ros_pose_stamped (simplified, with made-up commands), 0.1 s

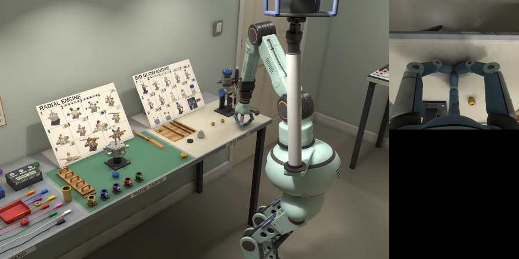R 300 -287 799, 1 -1 -100, 75 67 0, 9, tips 0 -14 132, 11 6 132, -10 6 132. Base. Camera -341 1642 1871, 38 -79 -48, -90 -44 2
pose: {position: {x: 0.2995, y: -0.2868, z: 0.7994}, orientation: {x: 0.408, y: 0.913, z: -0.003, w: 0.008}}
gripper: {position: 0.0090}
thumb: {thumb_x: 0.0000, thumb_y: -0.0137, thumb_z: 0.1319}
index: {index_x: 0.0106, index_y: 0.0061, index_z: 0.1315}
middle: {middle_x: -0.0102, middle_y: 0.0055, middle_z: 0.1317}
base: {forward: 0.0000, left: 0.0000, turn_left: 0.000}

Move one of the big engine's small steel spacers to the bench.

pose: {position: {x: 0.2995, y: -0.2868, z: 0.7973}, orientation: {x: 0.409, y: 0.913, z: -0.002, w: 0.007}}
gripper: {position: 0.0221}
thumb: {thumb_x: 0.0000, thumb_y: -0.0207, thumb_z: 0.1329}
index: {index_x: 0.0176, index_y: 0.0101, index_z: 0.1325}
middle: {middle_x: -0.0172, middle_y: 0.0095, middle_z: 0.1327}
base: {forward: 0.0001, left: 0.0000, turn_left: 0.000}
